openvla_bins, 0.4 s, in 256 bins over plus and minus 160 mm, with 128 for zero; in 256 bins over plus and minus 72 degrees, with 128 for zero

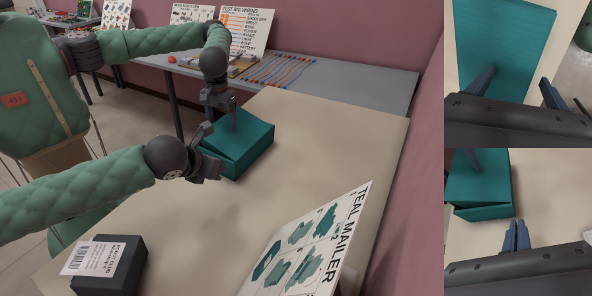R -4 51 683, 51 16 85, 81 24 -53, 2. L -1 -80 871, 11 81 58, -79 -28 54, 84. Base. Camera 586, -6 -78 -62

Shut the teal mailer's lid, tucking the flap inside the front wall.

48 145 101 117 139 112 40 128 137 137 131 125 132 194 128 128 128
